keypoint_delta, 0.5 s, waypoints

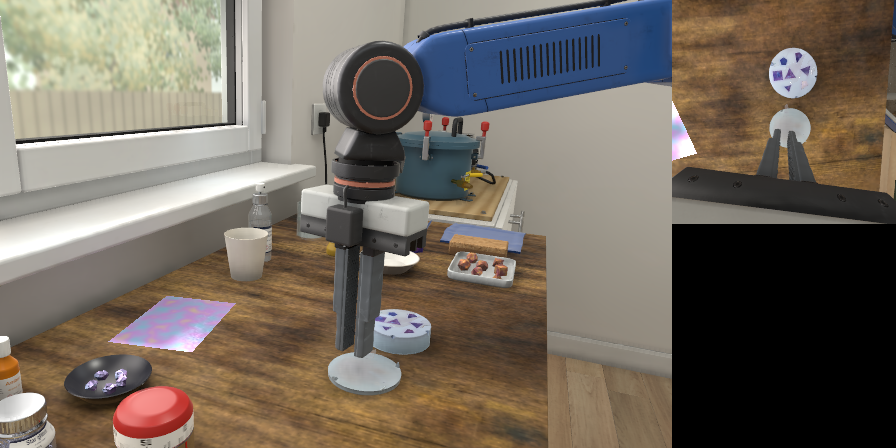R 32 271 519, -1 100 -1, 82 0 -57, 13. Camera 314, 1 26 97, 100 -4 0

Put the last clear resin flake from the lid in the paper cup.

R514522521
